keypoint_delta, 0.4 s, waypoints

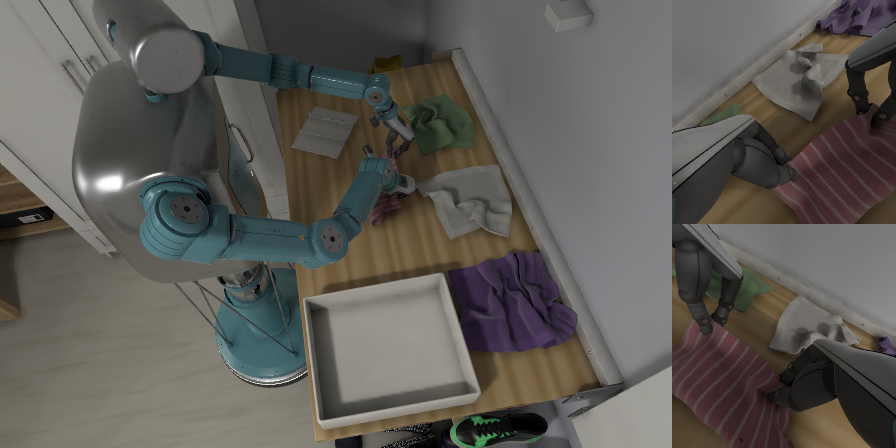R 54 1091 794, -27 93 24, 96 25 12, 0, tips 14 38 125, 21 49 125, 5 50 125. L 64 1081 936, -31 93 -20, -95 -31 4, 0, tips 14 -37 125, 17 -51 126, 4 -49 126. Base. Camera 1915, -9 84 54, 99 11 0

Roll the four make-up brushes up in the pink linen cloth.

R503504500500500500500500500t503524491i498486493m500494497 L503504501501501500501501500t504476491i503516493m501509495 B500500500
